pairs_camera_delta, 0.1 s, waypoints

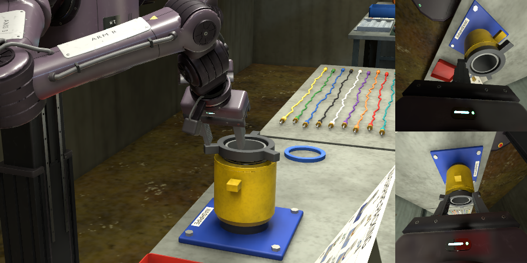R 50 15 1093, 20 62 76, -94 -10 33, 54. L 19 -27 1216, 4 100 2, 99 -4 13, 0. Camera 583, 0 -95 -30

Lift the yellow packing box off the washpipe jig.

R: position x=+13 y=+15 z=+21 rotation rx=-0.3 ry=+1.3 rz=-0.2 grip=-4 | L: position x=+35 y=-12 z=+22 rotation rx=-5.8 ry=+7.7 rz=+3.3 grip=+36
